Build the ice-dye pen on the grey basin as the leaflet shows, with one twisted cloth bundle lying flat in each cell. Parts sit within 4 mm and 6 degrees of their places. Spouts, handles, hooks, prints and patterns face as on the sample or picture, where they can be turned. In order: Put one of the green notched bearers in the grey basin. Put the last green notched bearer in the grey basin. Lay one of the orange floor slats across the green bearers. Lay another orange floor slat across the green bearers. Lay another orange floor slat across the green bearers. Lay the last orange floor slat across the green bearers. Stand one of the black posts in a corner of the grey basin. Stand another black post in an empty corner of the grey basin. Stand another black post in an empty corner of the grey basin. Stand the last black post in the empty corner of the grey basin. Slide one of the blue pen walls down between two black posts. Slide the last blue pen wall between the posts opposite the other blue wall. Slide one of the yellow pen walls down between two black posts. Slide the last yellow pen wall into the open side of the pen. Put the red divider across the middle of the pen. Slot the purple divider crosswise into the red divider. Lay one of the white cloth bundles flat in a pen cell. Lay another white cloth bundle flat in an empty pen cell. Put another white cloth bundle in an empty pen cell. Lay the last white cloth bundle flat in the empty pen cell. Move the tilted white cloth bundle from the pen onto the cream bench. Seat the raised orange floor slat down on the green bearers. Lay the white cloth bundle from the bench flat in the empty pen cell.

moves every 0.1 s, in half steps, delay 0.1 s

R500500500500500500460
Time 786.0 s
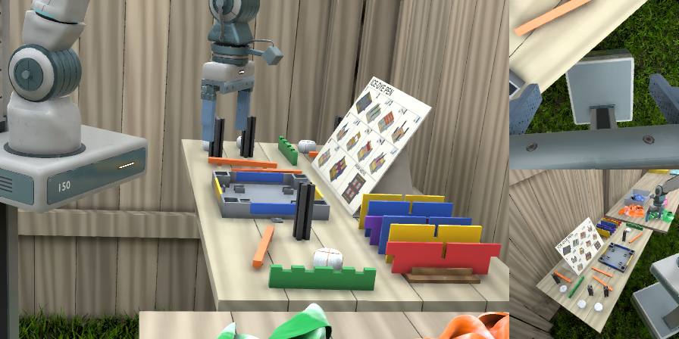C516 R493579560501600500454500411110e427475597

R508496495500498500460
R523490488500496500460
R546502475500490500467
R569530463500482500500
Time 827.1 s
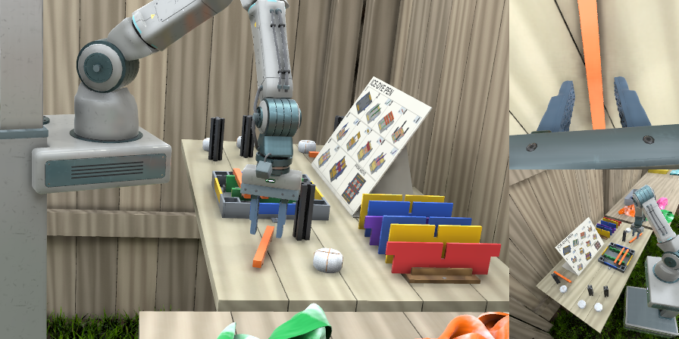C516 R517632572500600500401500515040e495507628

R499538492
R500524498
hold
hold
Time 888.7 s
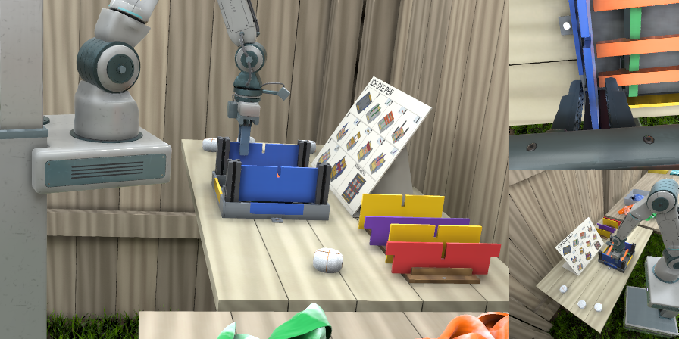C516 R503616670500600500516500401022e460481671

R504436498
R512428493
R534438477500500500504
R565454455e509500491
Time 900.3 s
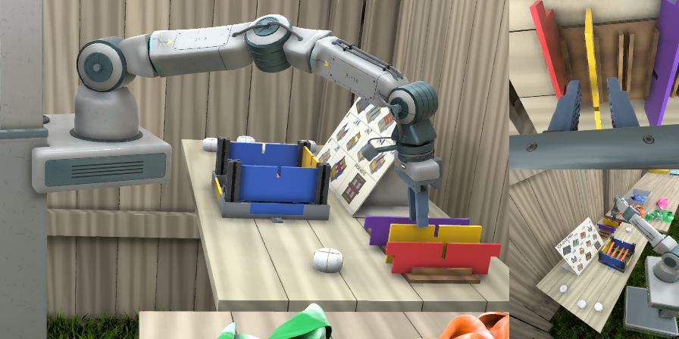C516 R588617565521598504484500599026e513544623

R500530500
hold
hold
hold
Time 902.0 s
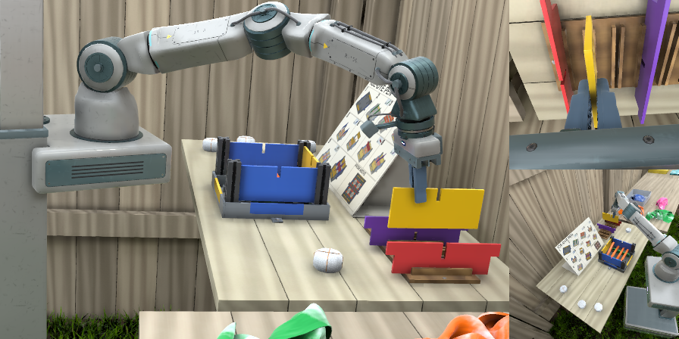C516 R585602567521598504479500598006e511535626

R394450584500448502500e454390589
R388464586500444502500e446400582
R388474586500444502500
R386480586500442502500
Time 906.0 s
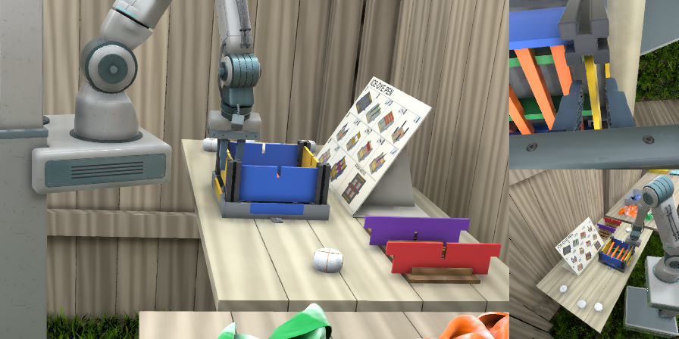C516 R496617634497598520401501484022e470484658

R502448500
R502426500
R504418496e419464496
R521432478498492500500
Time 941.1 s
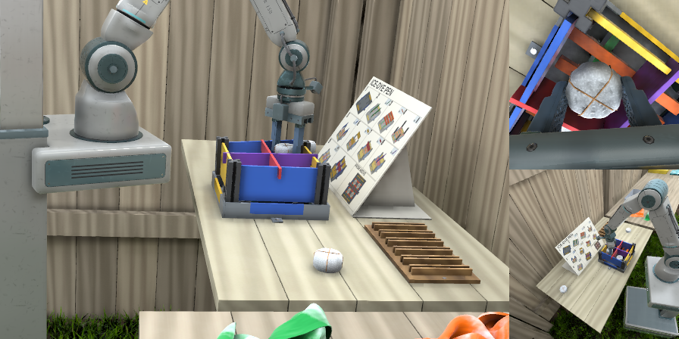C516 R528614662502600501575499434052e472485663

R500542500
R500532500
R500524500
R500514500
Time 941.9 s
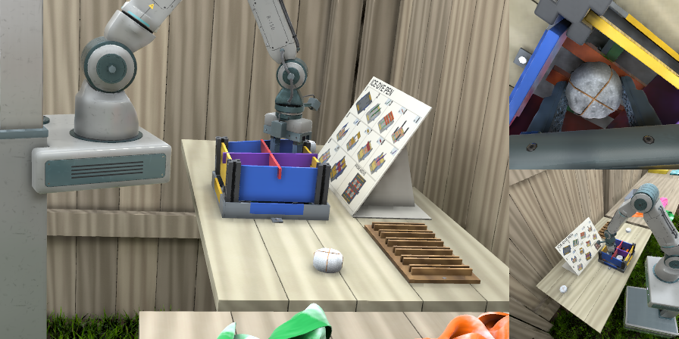C516 R528623662502600501575499434052e479490664

hold
hold
R500494500
R500472500
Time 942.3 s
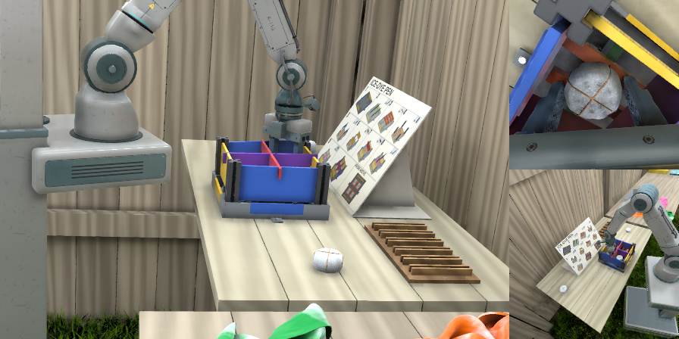C516 R528623662502600501575499434059e479491664

R500446500
R500416500
R500402504
R503412516
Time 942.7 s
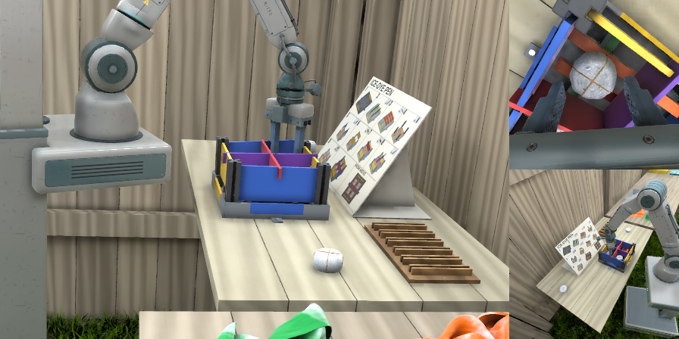C516 R528611662502600501575499434059e473486663

R507438536500502500519
R515468571500506500500
R523490605502510500500
R525506627502512500500
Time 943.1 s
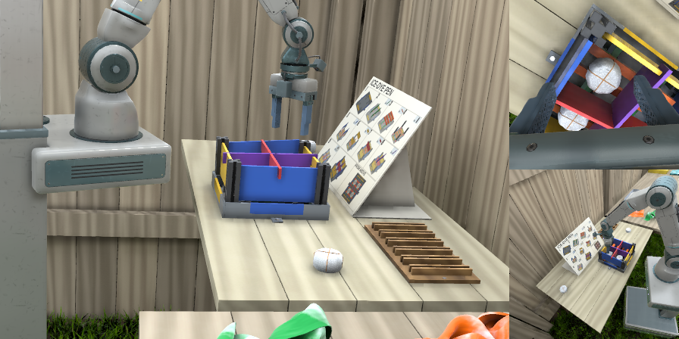C516 R530599671503600501574499432078e464481664

R527514632502512500500
R526516635502514498500
R528520634502514498500
R528522634502514498500e520546579
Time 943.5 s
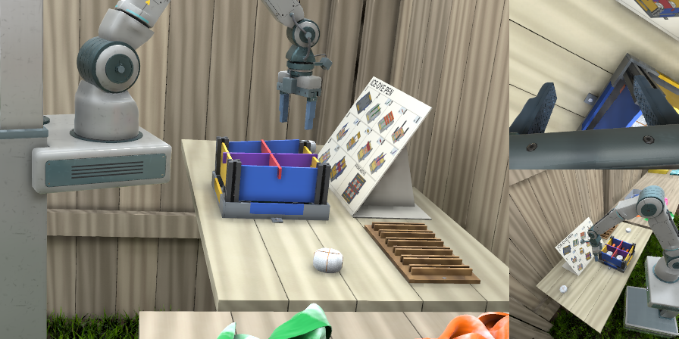C516 R536602698503600502567499426078e468487676

R527524632502516498500
R527524632502516498500
R527526630502516498500
R529528630504514498500
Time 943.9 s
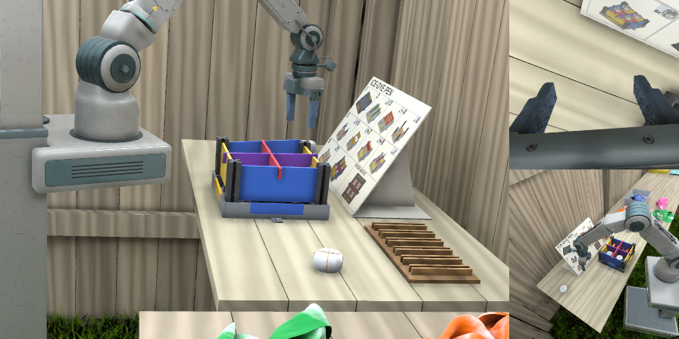C516 R541607724505600502559499419078e472497691

R527532630504514496500
R527534628502514496500
R527538628502514498500
R527544624502514498500
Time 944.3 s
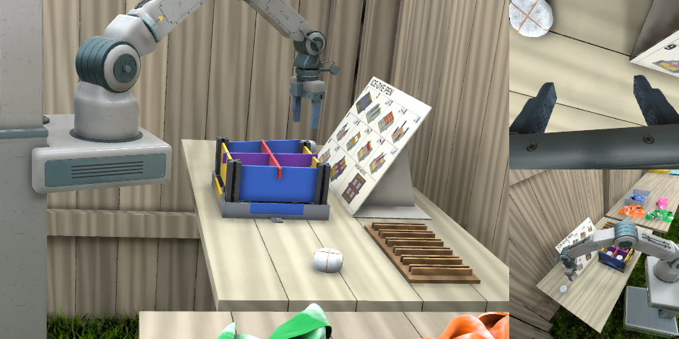C516 R546613750507600503550499414078e476512706

R524548615502512498500
R518548589502510498500
R514544559502506498500
R510528527
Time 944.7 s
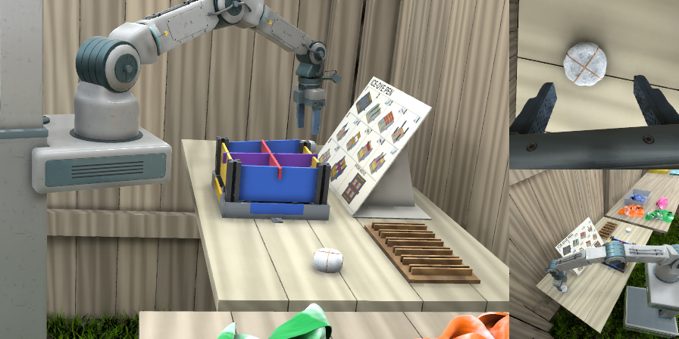C516 R550622772507600503543499410078e481534717

hold
hold
hold
hold
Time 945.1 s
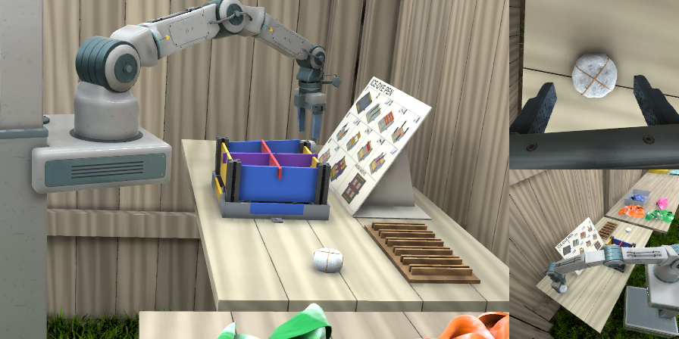C516 R551625774508600503543500410078e482540718

R502522500
R502544500
R502558500
R502548502
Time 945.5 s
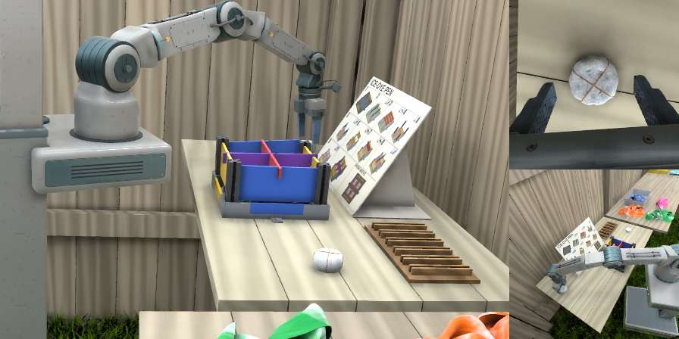C516 R552630774508600503543500410078e483543718

R500530500
hold
hold
hold
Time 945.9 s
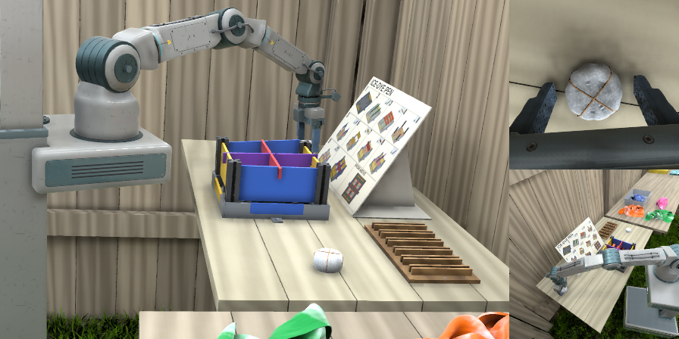C516 R552635774508600504543500410078e484547719

hold
R500500500500500500460
R500500500500500500460
R500500500500500500460
R500500500500500500490
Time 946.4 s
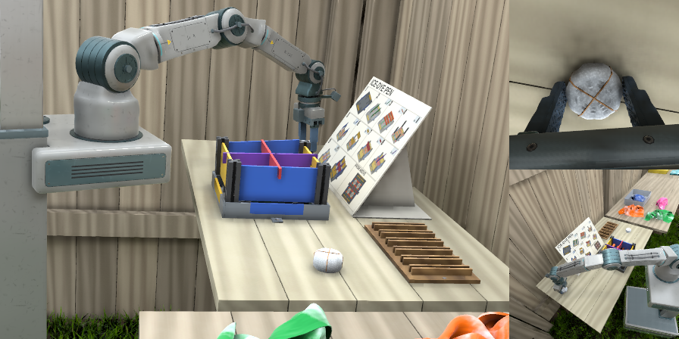C516 R552635774508600504543500410053e484547719

R500496498500500500490
R498476494500500500490
R497450486500498500500
R493424464500496500500
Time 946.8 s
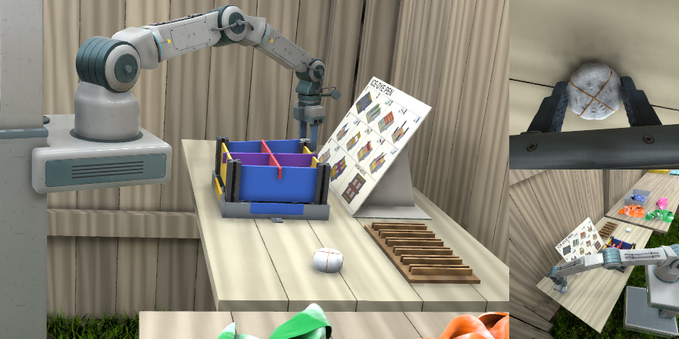C516 R552633773508600504543500410052e483546718

R492414438500494500500
R488414413500492500500e471378460
R485424397500490500500
R484436387500490500500
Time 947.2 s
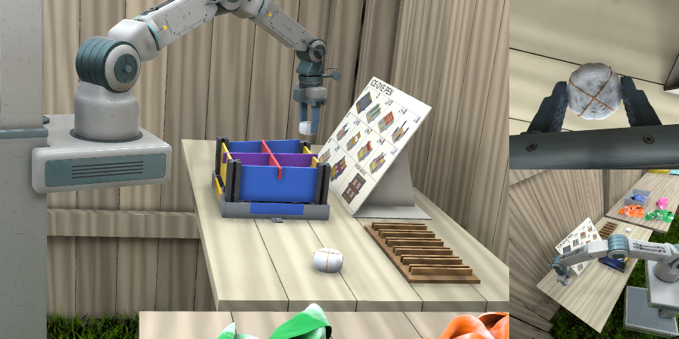C516 R550617760508600505547500412052e479526713

R483446379500488500500
R483454375500488500500
R481460375500488500500
R483466375498490500500
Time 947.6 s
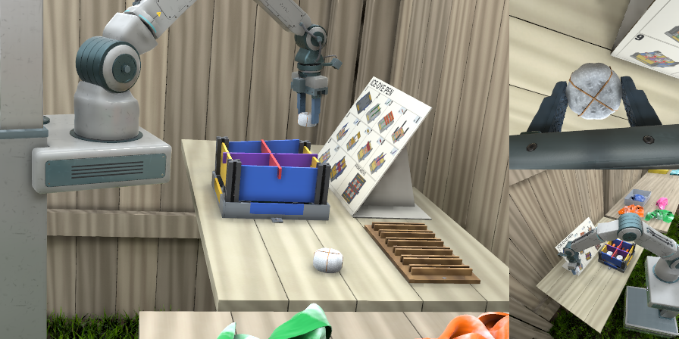C516 R546606736509599506554500416052e475505700

R483470373498490500500
R483474373498488500500
R483476371500488500500
R483480371500488500500
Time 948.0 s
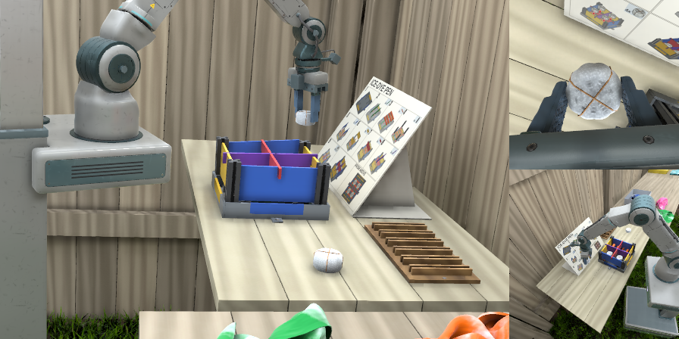C516 R543600711509599506561499421052e471492685

R483482371500488500500
R481486373500488500500
R481488371500490500500
R483490371500490500500
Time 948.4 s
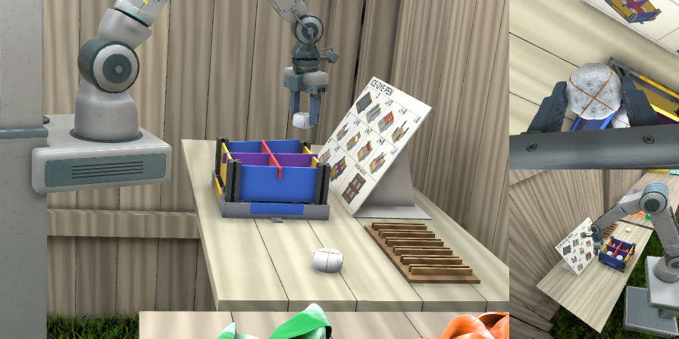C516 R539597685509599507567500426052e467484670

R483492371500490500500e486484449
R483498371500490500500
R481506371500490500500
R483516375500490500500
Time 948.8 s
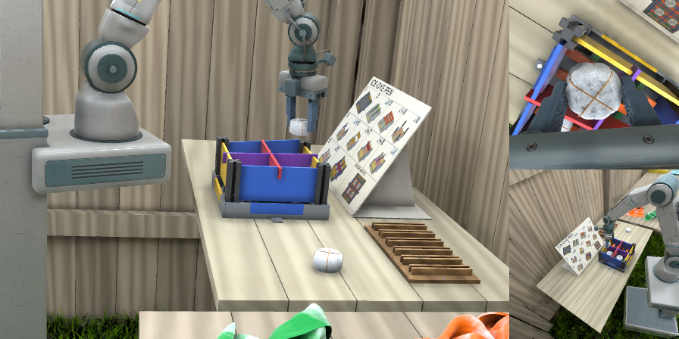C516 R536596659508599508572499431052e465481659

R484528385500492500500
R490538416500494500500
R492542448500496500500
R496530478
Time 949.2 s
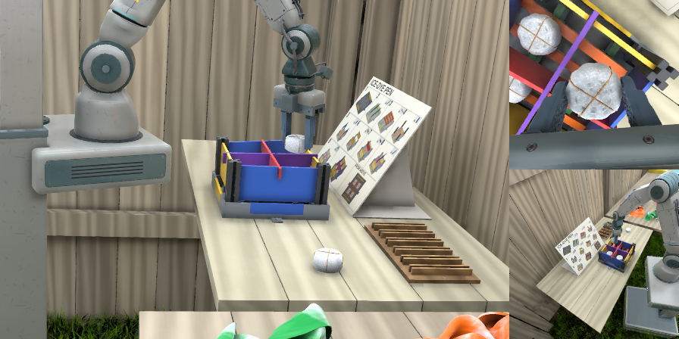C516 R533602639508599509576500435052e467481650

hold
hold
hold
hold
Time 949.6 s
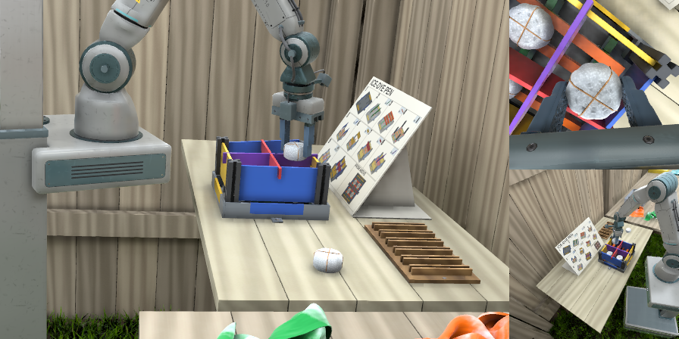C516 R532605637508599508576500435052e470483648

R498510500498502500500
R498522500496502498500
R498538500
R498546500
R498550500
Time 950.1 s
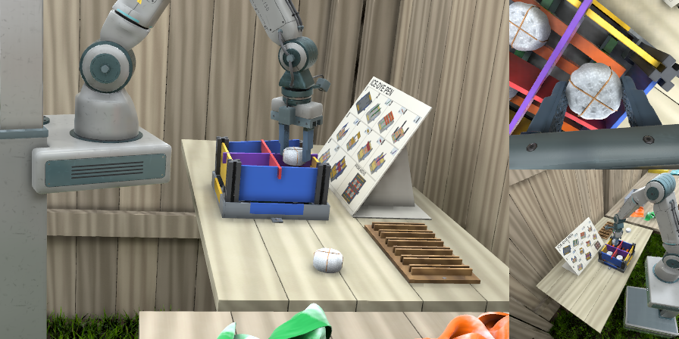C516 R532609637509599507576498435052e472484649

R500548500
R502540500500502500500
R502534500
R500526500
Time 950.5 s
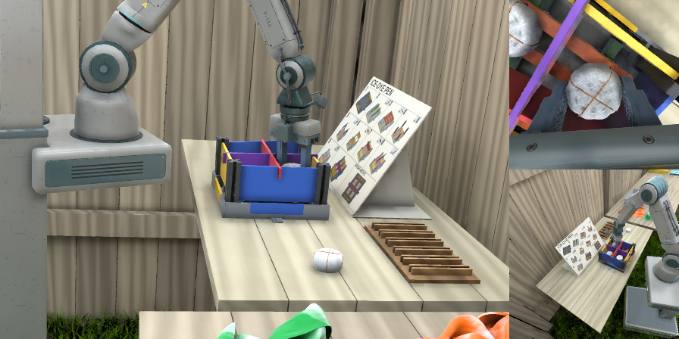C516 R532618637508599507575498434052e479488647

R500520500
hold
hold
hold
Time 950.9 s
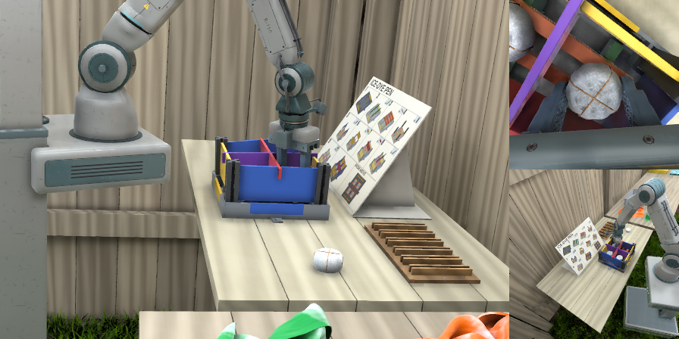C516 R532621637509599506575497434052e481490647

R498510502502498502510
R498510502502498502507
hold
hold
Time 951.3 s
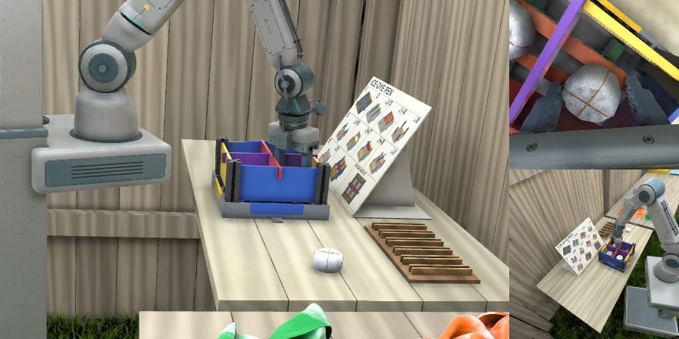C516 R532623637509599506575497434061e481490646

R500494500
R502476500
R502450498
R500420500
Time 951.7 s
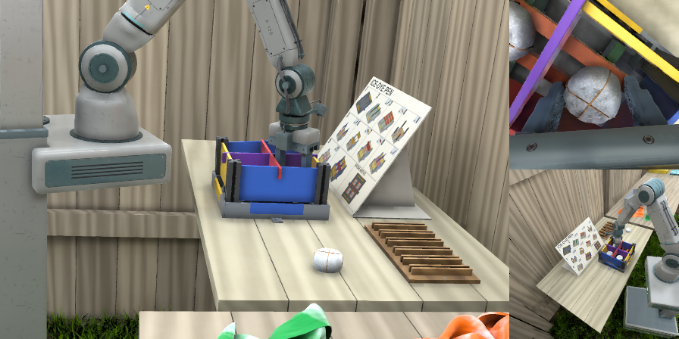C516 R532621637508599507575498434059e481490646

R500402498
R501410488500502500500
R504432472500504502519
R512466437498506504500
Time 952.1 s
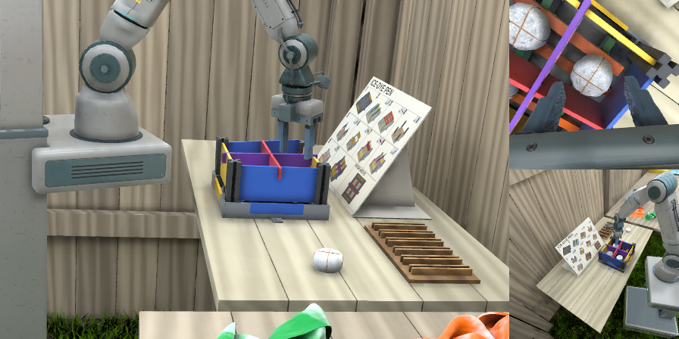C516 R532604636509599507575498434059e469482648

R519490402498510504500
R521512378498512504500e544524465
R521522372498514502500
R521528372496516502500
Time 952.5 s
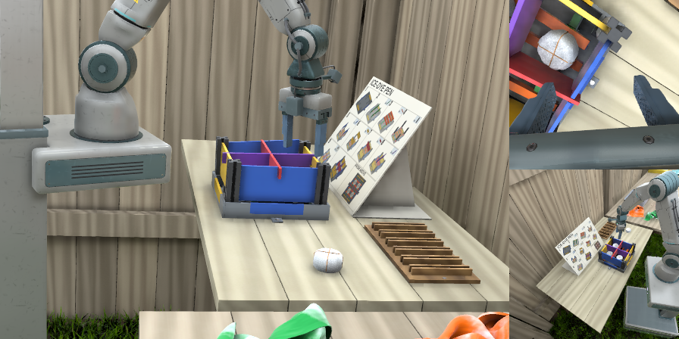C516 R535600619507600505571499430078e471484643

R521530370496516504500
R523532370496516504500
R523536372496516504500
R521540374496516504500
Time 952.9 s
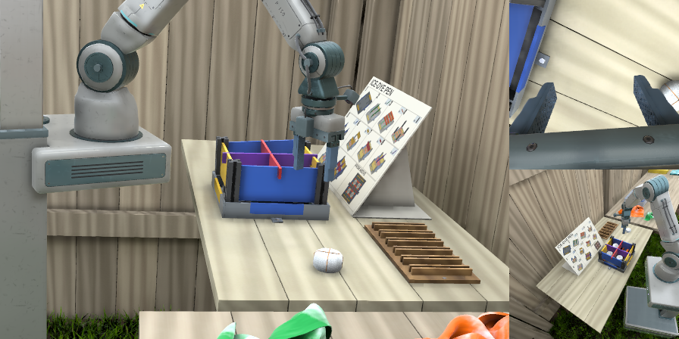C516 R540606593504600503563499423078e482492633

R519546376498516504500
R520552380498514504500
R518556390498514502500
R514556417498510502500e533572452
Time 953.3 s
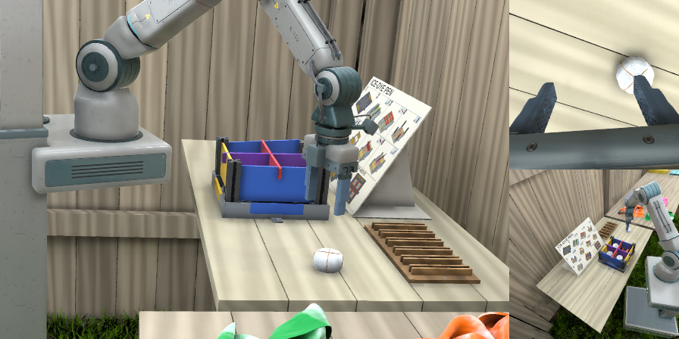C516 R544615569501600501555501416078e492506619

R508552445498506500500
R506532473
R501512490498502500500
hold
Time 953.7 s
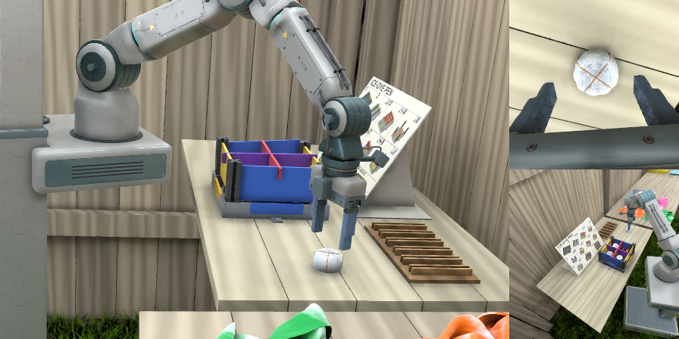C516 R546625556500600501550500414078e497518611

hold
hold
R502522500
R502544502500502498500
